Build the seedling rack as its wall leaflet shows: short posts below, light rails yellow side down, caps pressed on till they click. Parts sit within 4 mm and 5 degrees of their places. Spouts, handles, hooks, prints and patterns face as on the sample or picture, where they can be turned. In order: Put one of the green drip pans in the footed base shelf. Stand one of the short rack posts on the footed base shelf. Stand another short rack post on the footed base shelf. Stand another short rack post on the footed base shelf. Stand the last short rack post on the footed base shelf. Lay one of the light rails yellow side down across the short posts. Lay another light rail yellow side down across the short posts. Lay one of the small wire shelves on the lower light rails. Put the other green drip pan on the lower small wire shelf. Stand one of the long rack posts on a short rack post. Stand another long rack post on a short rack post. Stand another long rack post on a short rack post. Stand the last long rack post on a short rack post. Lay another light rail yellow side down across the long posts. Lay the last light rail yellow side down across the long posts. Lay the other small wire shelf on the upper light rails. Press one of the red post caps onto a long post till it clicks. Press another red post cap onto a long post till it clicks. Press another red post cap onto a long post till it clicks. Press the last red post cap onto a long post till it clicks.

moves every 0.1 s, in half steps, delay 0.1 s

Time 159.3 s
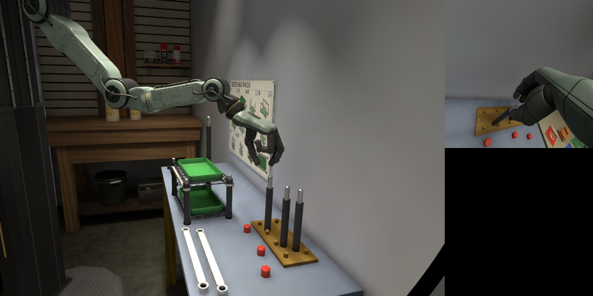C513 R535557463513599496594487469026t520534649i531579650m509579650r486548579e416507497

R509506486
hold
hold
R500500502
hold
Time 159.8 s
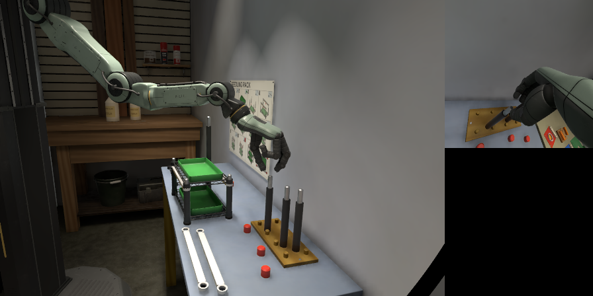C513 R538559458513599496594486468026t520534649i531579650m509579650r486548579e419504495

hold
R500512502t500502500i500499500m500498500
R502524502t500503499i499500500m500499499
R502532500t500507499i500498500m499497499r500500499
R500534500t500501500i500498500m500499500r500500501
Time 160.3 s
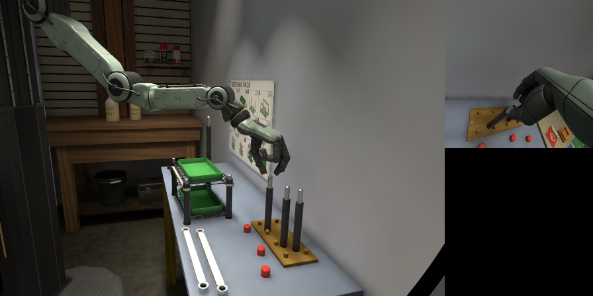C513 R538562459513599495594486468023t520536648i530578650m509578649r486548579e420503495

R498532500t500503500i500499500m500498500r501500500
R500522500t500498500m500500501r500500501
R500510500t500498500i500499500
hold
hold
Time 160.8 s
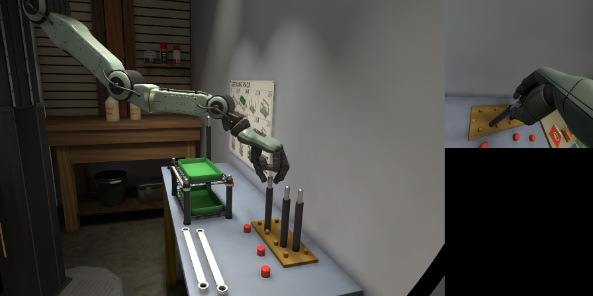C513 R538568459513599495594486468020t520537648i530577650m508576650r487548580e421502495

Rt500501500m500497499
Rt500504500i500496500m500494499
hold
Rt500504500i500496500m500496500
Rt500504500i500495500m500496500
Rm500496500
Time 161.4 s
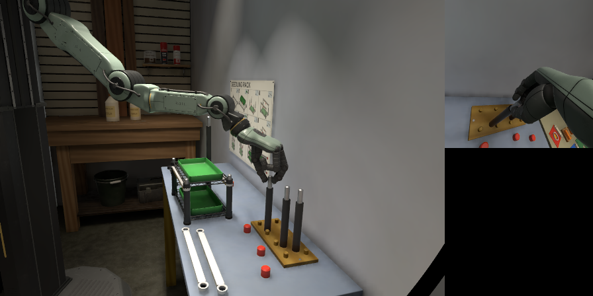C513 R538568459513599495594486468012t520540648i530572650m508570649r486548580e420502495

Rt500504500i500495500m500496500
Rt500499500i500495500m500501500
Ri500495500
Rt500501500i500499500m500499500
Rt501508498i500499499m500496499r500500499
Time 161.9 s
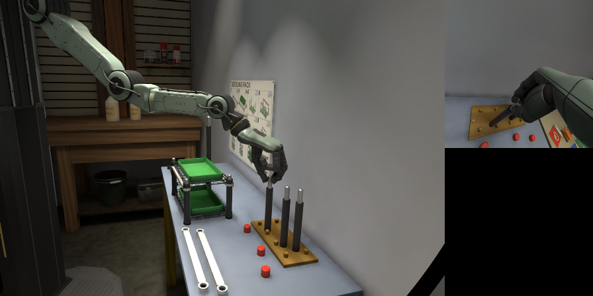C513 R538568459513599495594486468008t520541649i531565650m508569650r486548580e420502495

Rt501512497i499499498m500494498r500500496
Rt501511497i499497499
R500500500t500510497i499496499m499494498r500500496
Rm499494497r500500497
Rr500500497
